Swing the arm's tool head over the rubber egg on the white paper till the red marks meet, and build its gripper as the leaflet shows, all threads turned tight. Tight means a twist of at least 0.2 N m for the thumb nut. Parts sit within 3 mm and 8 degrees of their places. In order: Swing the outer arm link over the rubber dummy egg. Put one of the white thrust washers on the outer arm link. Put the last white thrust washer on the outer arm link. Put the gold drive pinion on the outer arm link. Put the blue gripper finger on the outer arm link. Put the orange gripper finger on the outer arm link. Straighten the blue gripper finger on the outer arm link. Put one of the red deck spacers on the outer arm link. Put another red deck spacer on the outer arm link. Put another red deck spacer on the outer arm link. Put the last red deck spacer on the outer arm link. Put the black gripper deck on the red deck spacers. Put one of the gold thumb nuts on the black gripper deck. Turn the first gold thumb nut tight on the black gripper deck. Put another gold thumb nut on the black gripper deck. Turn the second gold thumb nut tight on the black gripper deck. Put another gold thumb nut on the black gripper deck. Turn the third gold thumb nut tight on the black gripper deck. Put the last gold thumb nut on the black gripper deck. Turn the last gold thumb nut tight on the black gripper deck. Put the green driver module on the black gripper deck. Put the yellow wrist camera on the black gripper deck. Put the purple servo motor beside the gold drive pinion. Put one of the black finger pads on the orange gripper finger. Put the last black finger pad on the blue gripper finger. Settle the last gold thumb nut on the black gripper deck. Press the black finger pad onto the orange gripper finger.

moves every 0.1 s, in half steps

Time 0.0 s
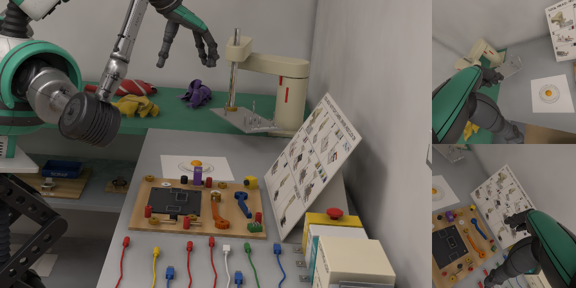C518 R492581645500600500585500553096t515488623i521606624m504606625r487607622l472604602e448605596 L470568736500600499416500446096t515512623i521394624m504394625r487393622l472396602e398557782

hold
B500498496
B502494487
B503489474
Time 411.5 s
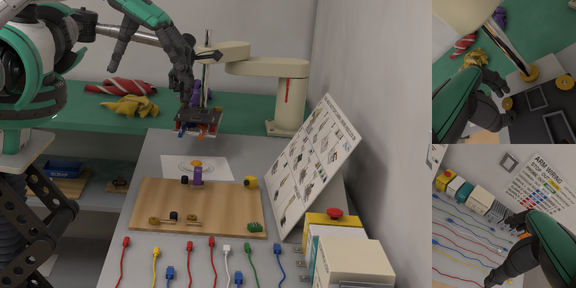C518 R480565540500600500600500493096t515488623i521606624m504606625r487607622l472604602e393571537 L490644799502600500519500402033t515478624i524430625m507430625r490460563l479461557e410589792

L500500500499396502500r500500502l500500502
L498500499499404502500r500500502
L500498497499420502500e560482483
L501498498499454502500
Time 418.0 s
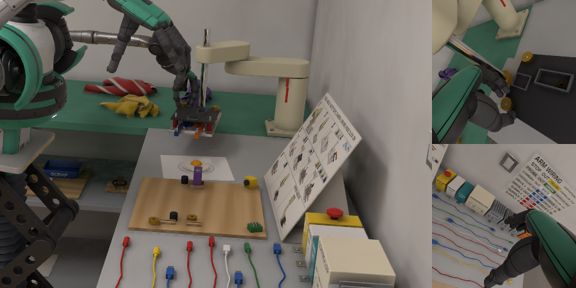C518 R480565540500600500600500493096t515488623i521606624m504606625r487607622l472604602e393571537 L489645801501600500429501430033t515477624i523430626m506429625r490460566l479461559e385598790

hold
L499502502
hold
Lt500495500i500507500m500506500
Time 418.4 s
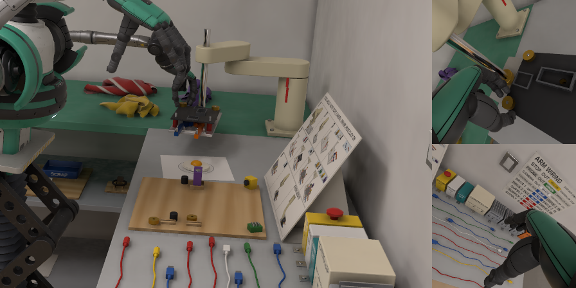C518 R480565540500600500600500493096t515488623i521606624m504606625r487607622l472604602e393571537 L488645801501600500429501430033t515477624i523430626m506429626r490460566l479461559e384598790

Lt500489500i500512500m500512500
Lt500489500i500509500m500512500
Lt500494500i500507499m500506499
Lt500496499m500501499
Lt501488496i499509497m500504497r500500498l500500498
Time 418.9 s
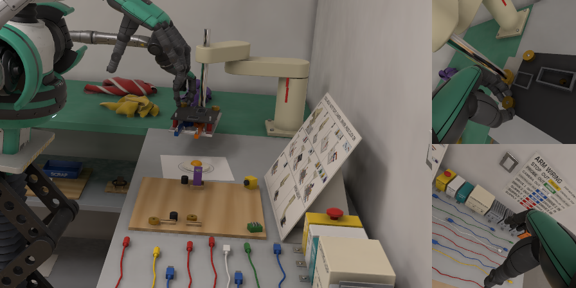C518 R480565540500600500600500493096t515488623i521606624m504606625r487607622l472604602e393571537 L488645801501600500429501430017t515471625i524438626m506440625r490460565l479461559e384598790

Lt502479493i498512496m500508496r500500497
Lt502477492i498513495m500509496l501500497
Lt502476492i497514495m499509496r500500497
Li497515495r500500497l501499498
Lm499508497l501499498
Lt503477492r500500497l500500498
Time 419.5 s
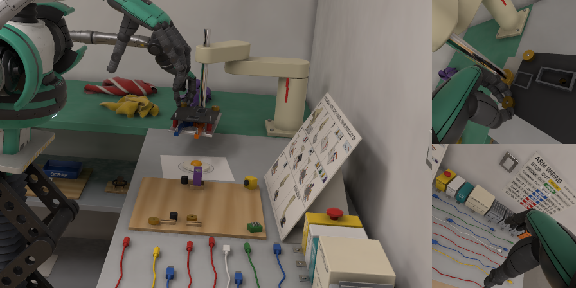C518 R480565540500600500600500493096t515488623i521606624m504606625r487607622l472604602e393571537 L488645801501600500429501430015t515470624i524439626m505441625r490460560l479460554e384598790

Ll500500498
L501498496
L505498491r500499498l500499498
L507500485
L509500484
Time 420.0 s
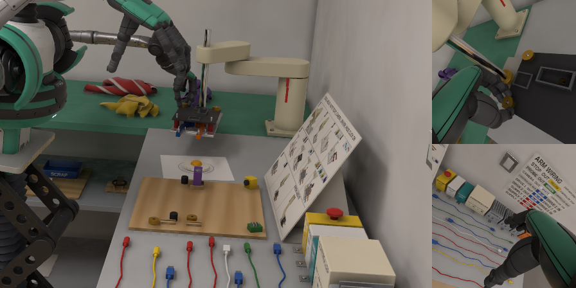C518 R480565540500600500600500493096t515488623i521606624m504606625r487607622l472604602e393571537 L489645800501600500429501430015t515470624i524438626m505441625r491459558l479459552e385597790

L507500485r499499498l500499499
hold
hold
Lr500498499
hold
